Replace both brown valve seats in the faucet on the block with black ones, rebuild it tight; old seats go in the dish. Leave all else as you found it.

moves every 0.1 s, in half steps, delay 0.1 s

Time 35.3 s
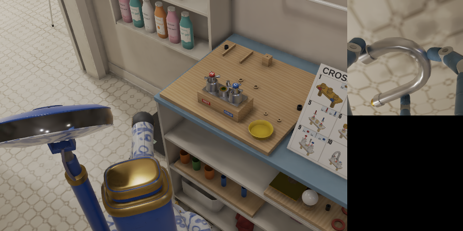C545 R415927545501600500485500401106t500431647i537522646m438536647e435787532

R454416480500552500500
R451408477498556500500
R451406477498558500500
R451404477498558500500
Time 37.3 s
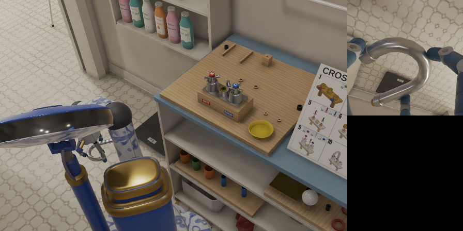C545 R380820529500600500435500576106t500431647i537522646m438536647e429723475

R500486500500508500500
hold
Ri481490496m525484502
hold
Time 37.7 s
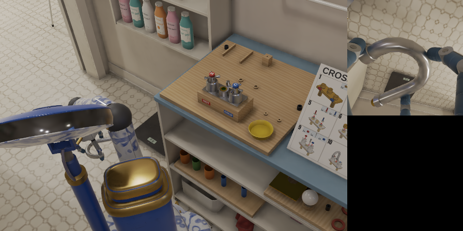C545 R380819529500600500438500578106t500431647i537522646m438536647e429722474

R500496500
R500490500e502492502
R500482500e502482502
R500476500e500476502
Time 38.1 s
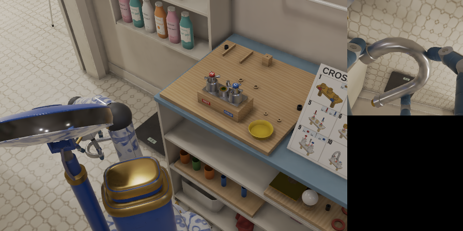C545 R380817529500600500438500578106t500432647i537522647m438537647e430721475

R500472500e500472500
R500464500e500466500
R500458500e500460500
R500454500e500458498
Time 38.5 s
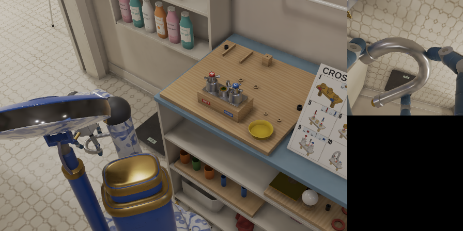C545 R380809529500600500438500578106t500432647i537522647m438537647e430713475

R500450500e501458496
R500452500e501458496
R500456500e500458498
R500456500e500458498
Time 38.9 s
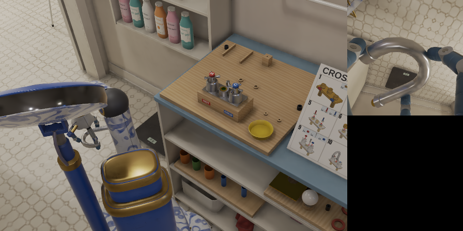C545 R380799529500600500438500578106t500432647i537522647m438537647e430704474

R500456500e500458500
R500458500e500458500
R500458500e500458500
R500456500e500458500
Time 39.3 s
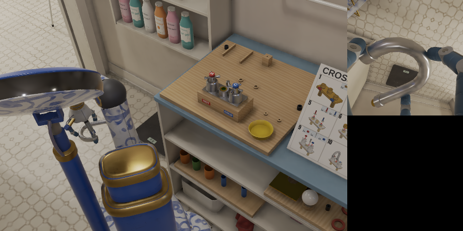C545 R380789529500600500438500578106t500432647i537522647m438537647e430695474

R500456500e500458500
R500458500e500460500
R500460500e500460500
R500458500e500460500
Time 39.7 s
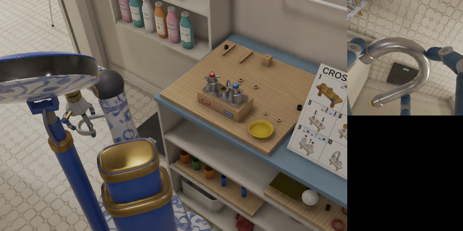C545 R380780529500600500438500578106t500432647i537522647m438537647e430685474

R500458500e500460500
R500460500e500460500
R502460500e500460500
R502460500e500460500
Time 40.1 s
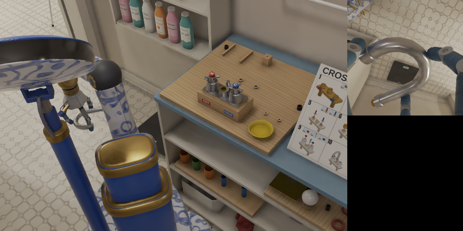C545 R380771529500600500438500578106t500432647i537522647m438537647e430677474

R500460500e500460500
R500458500e500460498
R500456500e500460498
R500458500e500460500
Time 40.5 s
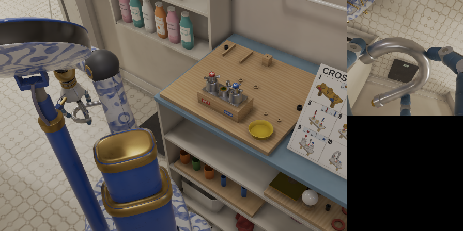C545 R380762529500600500438500578106t500432647i537522647m438537647e430668474

R500460500e500460500
R500462500e500460500
R500458500e500460500
R500458500e500460500
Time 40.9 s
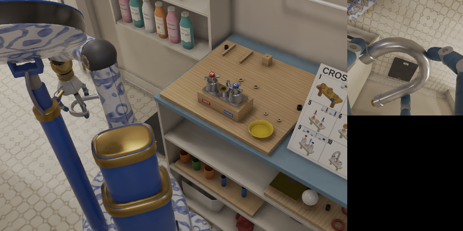C545 R380753529500600500438500578106t500432647i537522647m438537647e430659474

R500458500e500460498
R500460500e500460500
R500460500e500460500
R500460500e500460500
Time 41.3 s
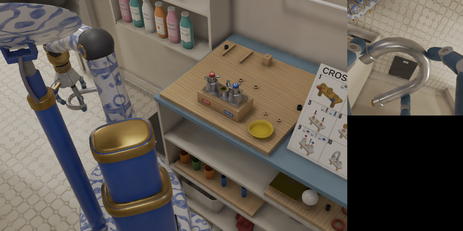C545 R380745529500600500438500578106t500432647i537522647m438537647e430650474

R500460500e500460500
R500458500e500460498
R500460498e500460498
R500460498e500460500
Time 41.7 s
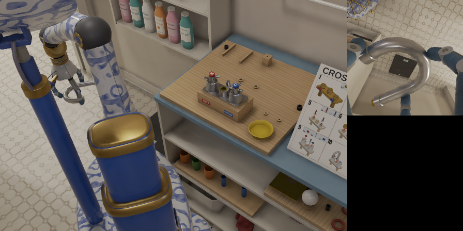C545 R380736529500600500438500578106t500432647i537522647m438537647e430641474

R500458500e500460500
R500458502e500460500
R500458500e500460500
R500460500e500460500
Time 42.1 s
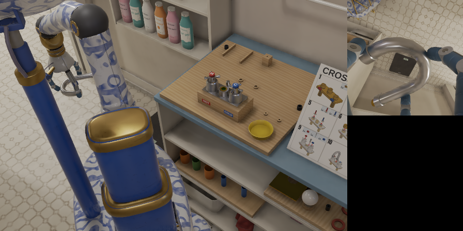C545 R380727529500600500438500578106t500432647i537522647m438537647e430632474

R502462500e500460500
R500468500e499462504
R500476500e499468504
R500482500e500478502
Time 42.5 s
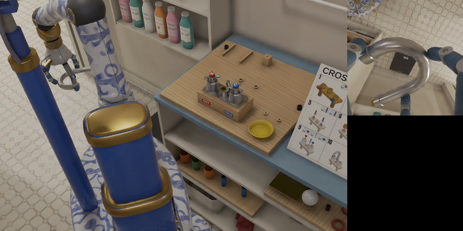C545 R380720529500600500438500578106t500432647i537522647m438537647e430624475

R500488498e500488500
R500492500
hold
hold
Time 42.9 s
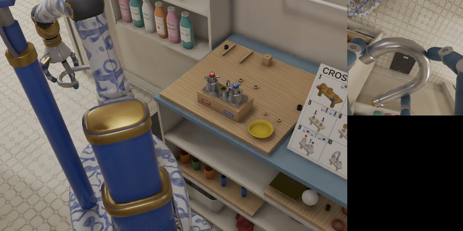C545 R380719529500600500438500578106t500432647i537522647m438537647e430623475

hold
B500500498
B501500492
B502499482
B503498471
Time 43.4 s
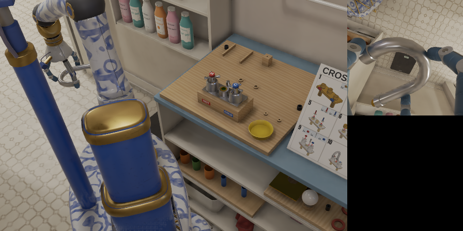C545 R382719531500600500440500580106t500432647i537522647m439537647e431623476

B504498462
B504498454
B505497445
R502498498 B506496438
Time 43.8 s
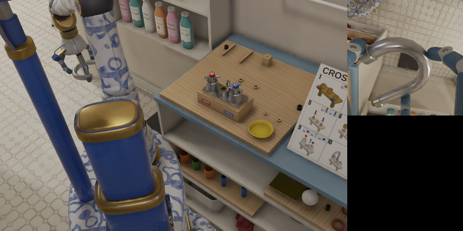C545 R397719541500600500452500588106t500432647i537522647m439537647e437623479

B507496433
B507496427
B507496424
B508496422
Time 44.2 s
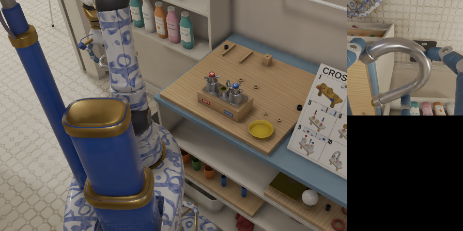C545 R423719552500600500472500596106t500432647i537522647m439537647e448623482

B508496422
B507495422
B507495423
B507496426
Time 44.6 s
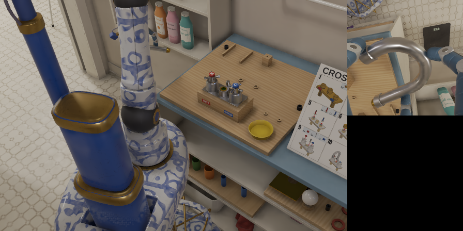C545 R453719557500600500496500600106t500432647i537522647m439537647e461623483

B507496431
B506497436
B506497443
B505497450
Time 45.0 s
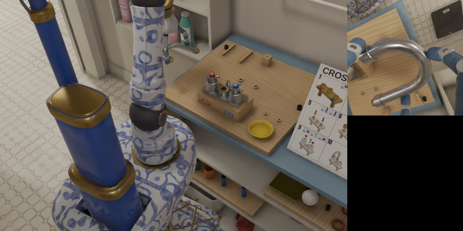C545 R478719556500600500516500599106t500432647i537522647m439537647e471623482

B504498458
B503498468
B502499477
B501499486
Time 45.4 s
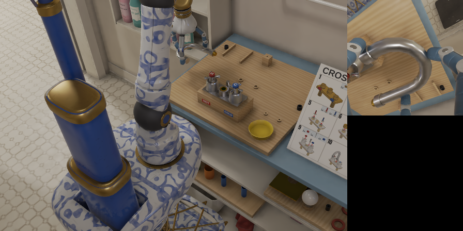C545 R491719553500600500526500597106t500432647i537522647m439537647e476623480

hold
Rt499519501i480491496m524485502
hold
hold
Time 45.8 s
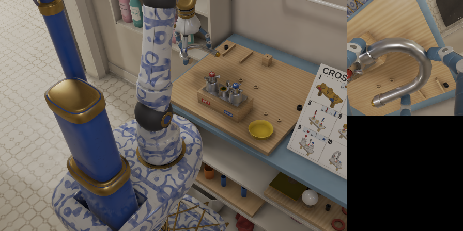C545 R492719552500600500527500596106t500432647i537523647m439537647e477623480

hold
R512508520
R521520539500498500500
R518542542503496500500
R505562532506496500500
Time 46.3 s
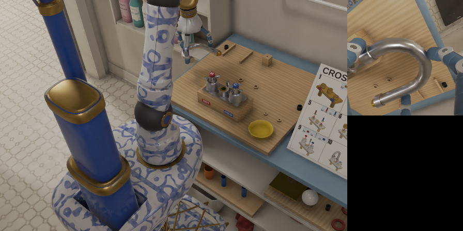C545 R495722558500600500526500597106t500432647i537523647m439537647e482626487

R489574512506496500500
R476582491503496500500
R471578472503496500500
R472570468
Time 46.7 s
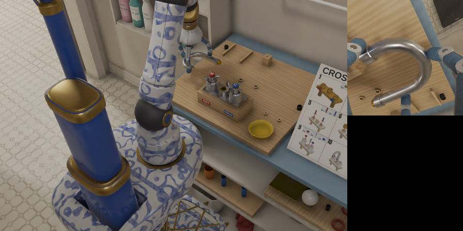C545 R492740559500600502523498597106t500432647i537523647m439537647e485629493

R480562475
R490552487
R499538496
R499526499
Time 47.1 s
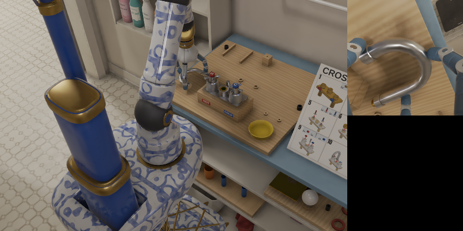C545 R488753555499600503522497597106t500432647i537523647m439537647e486632497

R499512499
hold
hold
Rt500509501i490495498m512492502
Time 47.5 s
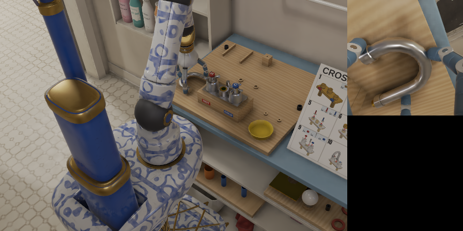C545 R488755555499600503522497597107t500432647i537523647m438537647e486633498

R500500500t500499500i500499500m500500501
Ri501500500m499500500
Rt500499500i501501500m499500500
R501500499t500498500i502501500m499501500
Rt500498500i502501500m498501500
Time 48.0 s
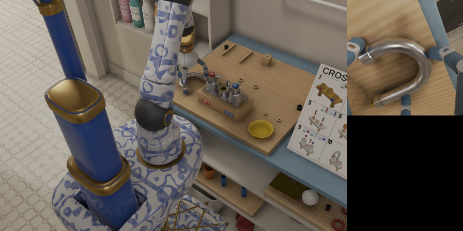C545 R488755555500600503522497597111t500429647i539524647m436539646e486633498

Rt500494499i511506499m493503500
Rt500496500i517509499m494502500
Rt500499500i520510499
Rt500503500i515507499m500499500
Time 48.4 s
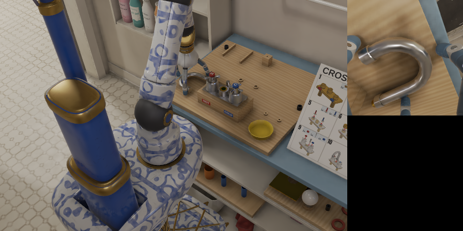C545 R488755555500600503522497597131t500425646i555532647m429542646e486633498

Rt500503500m502498500
Rm503498500
Rm503498500
Rm503498500
Rm503498500
Rm503498500
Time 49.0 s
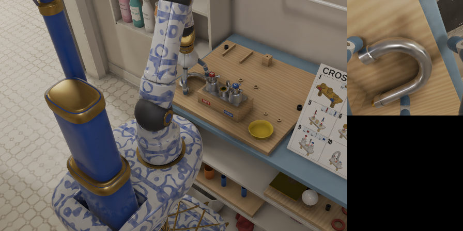C545 R488755555500600503522497597131t500428646i562536646m434538647e486633498

R500492500m503498500
R500478500m503498500
R500468500
R500466500
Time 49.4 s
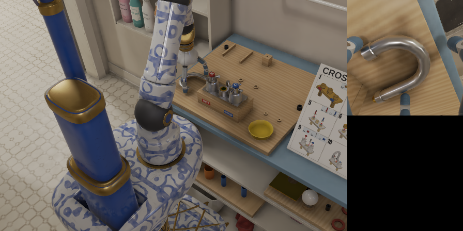C545 R488751555500600503522497597128t500428646i562536646m438536647e485631496

R500474500
R500488500
hold
hold
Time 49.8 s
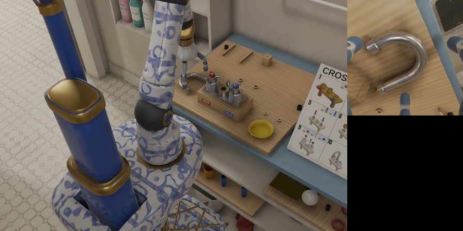C545 R488748555500600503522497597128t500428646i562536646m438536647e484630494

hold
hold
hold
R501500499
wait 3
R503488497500504500500t500505500i494497500m505497500
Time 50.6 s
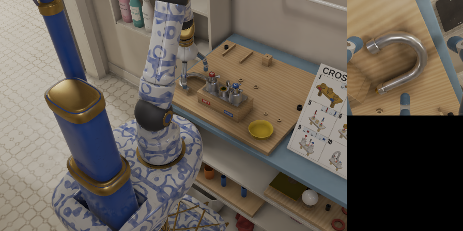C545 R488748555500600503522497597128t500428646i562536646m438536647e484630494

R506476494500510500500t500511500i489494500m510494500
R505472491500512500500t500511500i489494500m511494500
R507470490500512500500t500508500i489494500m511494500
R510464487499520501500t500505500i489493500m511494500
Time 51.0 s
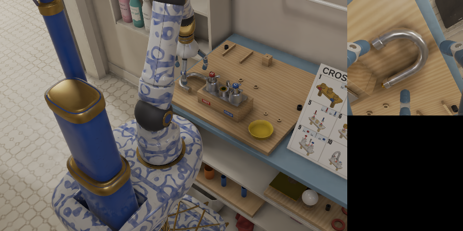C545 R490742553500600503530497595102t500440646i551529646m450529646e482627489

R512460484499530501500t500504500i489494500m511494500
R515458481499534501500t500506500i489494500m511494500
R515456478499536501500t500508500i489494500m510494500
R515460478499538501500t500509500i490494500m510494500
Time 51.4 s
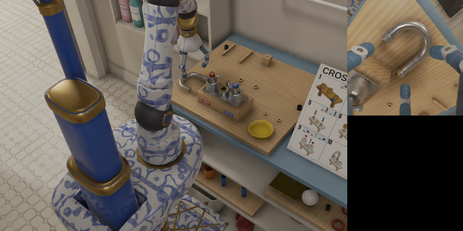C545 R493733549500600503553498585077t500447646i537522646m462522647e478623482

R517466477499540501500t500509500i490494500m510494500
R518470478499542501500t500512500i492495500m509495500
R517472480499542501500t500512500i496498500m504497500
R515476478499542501500t500512500i497498500m503498500
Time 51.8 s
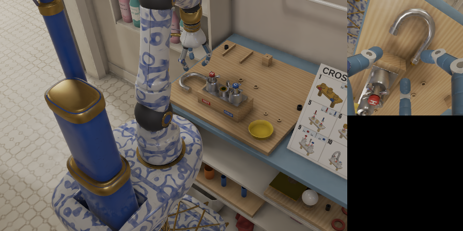C545 R496726544499600503577499564053t500460647i528516646m473516647e474621476

R515480478497542500500t500501500i497499500m503498500
R517482477497540500500t500507498i488493496m512493496
R517484480499540501500t500504500i500500501m501500500
R515486478500542500500i502501501m497502501
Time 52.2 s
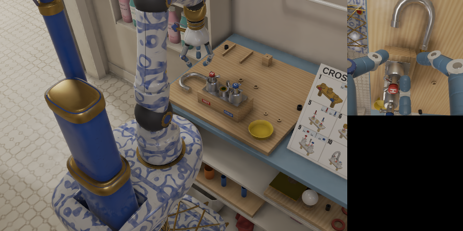C545 R500722539499600502593500536037t500468646i521512645m480512645e472620472

R515488478499542499500i502501501m498501501
R517490477497542500500t500501500i502501500m497501500
R518492478499540501500t500501500i502501500m498501500
R517494480499540501500
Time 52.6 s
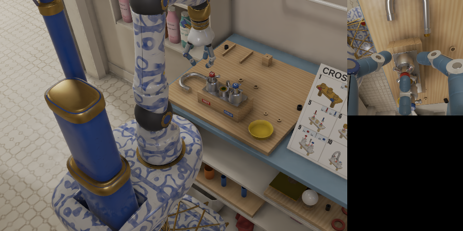C545 R503719534500600501600500505043t500470646i525514646m475514646e470619469

R515496478499540499500
R514498480499538499500
R514500480499534501500
R514502480499532501500
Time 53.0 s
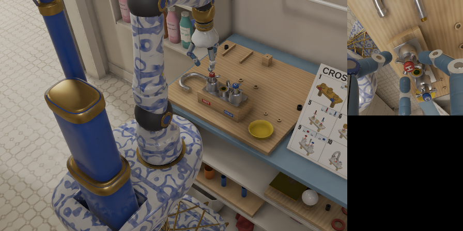C545 R506719530500600501597500475044t500470646i526515646m474515646e469619468

R512502481500530500500
R510502487499524499500
R508504489499518499500
R507506490500514500500
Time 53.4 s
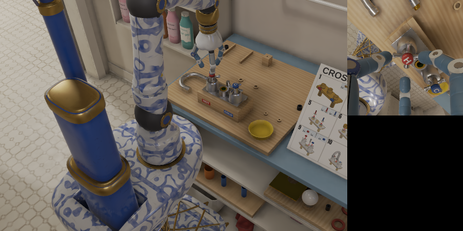C545 R509720526500600500590500457044t500470646i526515646m474515646e469619467

R505506491500512500500
R504504496
R503500500500502500500
hold
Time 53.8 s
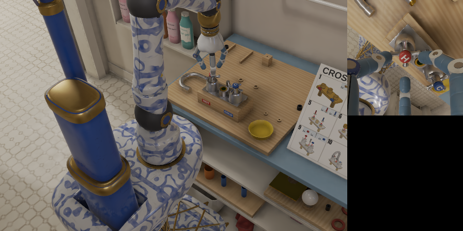C545 R510721525500600500588500452044t500470646i526515646m474515646e469619467

hold
R500512500t500502500i498499500m502499500
R499522501t500504500i496498500m504498500
R499526501t500504500
R500524500t500504500i496498500m504498500
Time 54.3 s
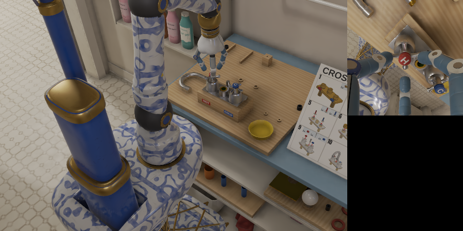C545 R510724526500600500588500452039t500473646i524514646m476514646e471619468

R500518500t500504500i496498500m504498500
R500510500t500504500i496498500m504498500
Rt500504500i496498500m504498500
Rt500504500i496497500m503498500
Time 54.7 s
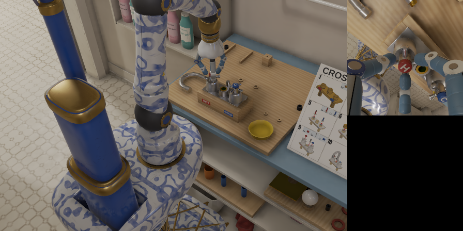C545 R510727526500600500588500452029t500478646i519512646m481511646e472619469

Rt500504500i496497500m503498500
Rt500504500i496497500m503498500
Rt500504500i496498500m503498500
Rt500500501i499500500m503498500
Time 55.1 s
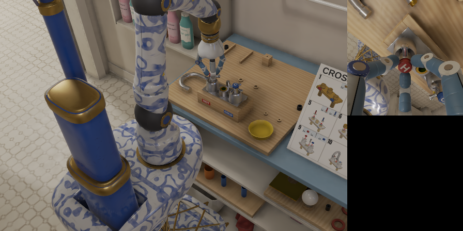C545 R510727526500600500588500452019t500483647i515509647m485509646e472619469

Rt500499500m503498501
Rt500506497i492495496m506496497
Rt500519490i478487486m519489487
Rt500527484i468481475m529483476
Rt500521488i474485481m524487483
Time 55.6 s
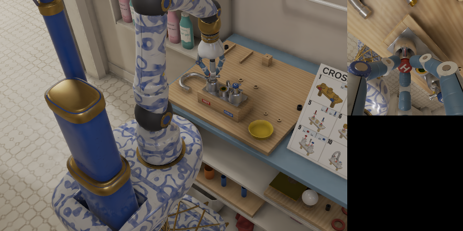C545 R510727526500600500588500452014t500485646i513508646m487507645e472620469

R500496500t500520489i474485482
R500482500
R500468500t500521488i473484480m525485482
R501476499i474485482m524486483
Rt500520489m523486483
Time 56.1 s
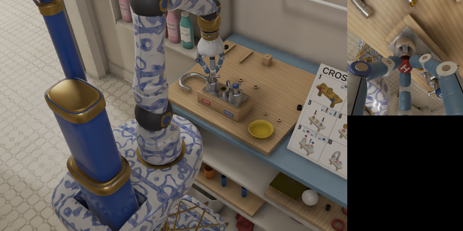C545 R510723526500600500588500452014t500485646i513508646m487508645e470619467

hold
hold
R523506508t500518491i477486485m521488486
R553516517t500515493i481488488m518490489
